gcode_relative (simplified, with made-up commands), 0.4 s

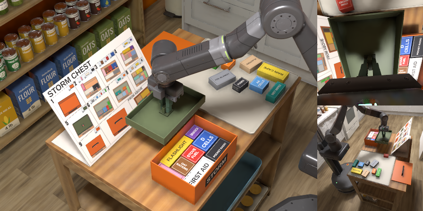R 603 267 146, 1 -1 -100, -100 1 -1, 12. Camera -39 1092 1215, 44 -54 -71, -80 -60 -4

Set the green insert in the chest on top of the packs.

G91 G1 X-67.8 Y62.6 Z0.5 A0.0 B0.0 C0.0 S7.8
